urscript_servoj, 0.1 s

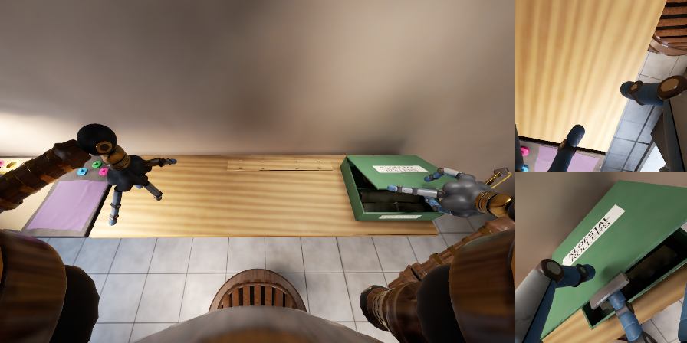R joints 93 10 -32 128 -137 106 -37, 457 -618 246, 67 0 -74, -74 0 -67, 32, tips 0 -25 179, 146 0 157, 0 26 179, -146 0 157. L joints 89 75 -101 131 -109 92 -77, 461 414 207, 0 -1 -100, -50 -86 0, 79, tips 0 50 179, 146 0 157, 0 -49 179, -146 0 157. Torso joints 460. Base. Head 0 56. Camera 105 1 872, 56 0 -83, 0 -100 0
servoj([1.6243, 0.1750, -0.5509, 2.2419, -2.3848, 1.8546, -0.6385]) # right
rq_move(214) # right
set_thumb([0.000, -0.025, 0.179]) # right
set_index([0.146, 0.000, 0.157]) # right
set_middle([0.000, 0.026, 0.179]) # right
set_ring([-0.146, 0.000, 0.157]) # right
servoj([1.5491, 1.3009, -1.7635, 2.2815, -1.8981, 1.5985, -1.3440]) # left
rq_move(151) # left
set_thumb([0.000, 0.050, 0.179]) # left
set_index([0.146, 0.000, 0.157]) # left
set_middle([0.000, -0.049, 0.179]) # left
set_ring([-0.146, 0.000, 0.157]) # left
set_torso([0.460])
set_base([0.000, 0.000, 0.0000])
set_head([-0.0011, 0.9781])

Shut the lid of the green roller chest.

servoj([1.6400, 0.1371, -0.5434, 2.2319, -2.4022, 1.8444, -0.6909]) # right
rq_move(217) # right
set_index([0.147, 0.000, 0.157]) # right
set_middle([-0.001, 0.023, 0.179]) # right
set_middle([0.000, -0.050, 0.179]) # left
set_base([0.000, 0.000, 0.0002])
